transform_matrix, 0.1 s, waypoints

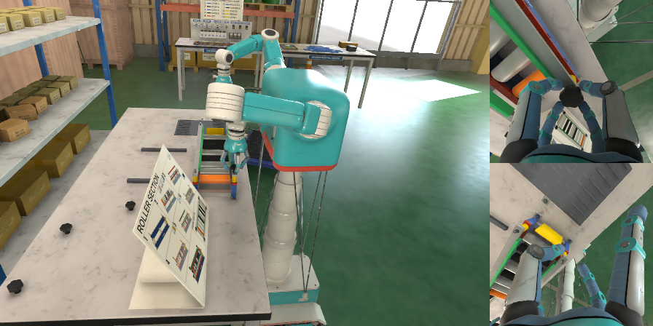R 273 -421 1068, 0 1 -100, -99 12 0, 32, tips 0 -23 123, 92 0 112, 0 23 123, -94 0 111. L 262 124 984, 0 0 -100, -99 -15 0, 37, tips 0 25 123, 26 0 123, 0 -25 123, -25 0 123. Base. Camera 386 1143 1586, -14 -86 -49, -99 12 6
right matrix: -0.118 -0.993 0.004 0.273 -0.993 0.118 0.007 -0.421 -0.007 -0.003 -1.000 1.068; gripper: 0.032; thumb: 0.000 -0.023 0.123; index: 0.092 0.000 0.112; middle: 0.000 0.023 0.123; ring: -0.094 0.000 0.111
left matrix: 0.147 -0.989 -0.003 0.262 -0.989 -0.147 -0.004 0.124 0.003 0.003 -1.000 0.984; gripper: 0.037; thumb: 0.000 0.025 0.123; index: 0.026 0.000 0.123; middle: 0.000 -0.025 0.123; ring: -0.025 0.000 0.123
base: 0.000 0.000 0.000

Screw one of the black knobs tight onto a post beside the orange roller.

right matrix: -0.105 -0.994 -0.001 0.273 -0.994 0.105 0.000 -0.421 0.000 0.001 -1.000 1.068; thumb: 0.000 -0.022 0.123; index: 0.096 0.000 0.108; ring: -0.097 0.000 0.108
left matrix: 0.744 -0.668 -0.004 0.261 -0.668 -0.744 -0.003 0.124 -0.001 0.005 -1.000 0.984; gripper: 0.038; thumb: 0.000 0.026 0.123; index: 0.025 0.000 0.123; middle: 0.000 -0.026 0.123; ring: -0.027 0.000 0.123
base: 0.000 0.000 0.001
